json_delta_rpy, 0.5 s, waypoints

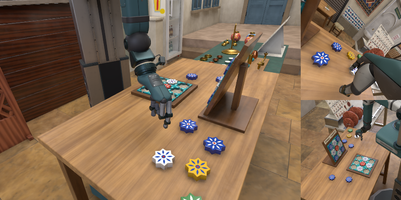R 566 -26 72, 1 -6 -100, 100 0 1, 37, tips 15 11 125, 15 82 125, 6 44 74. Base. Camera 954 -259 392, -77 41 -49, 48 87 -4

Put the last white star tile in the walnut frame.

{"arm": {"position": {"x": 93.0, "y": -49.3, "z": 1.2}, "rotation": {"roll": 1.6, "pitch": -0.1, "yaw": -6.0}, "thumb": {"thumb_x": 0.0, "thumb_y": 0.1, "thumb_z": 0.0}, "index": {"index_x": 0.1, "index_y": -0.6, "index_z": 0.0}, "middle": {"middle_x": 0.0, "middle_y": 0.1, "middle_z": -0.7}}, "base": {"forward": 0.1, "left": 0.0, "turn_left": 0.0}}
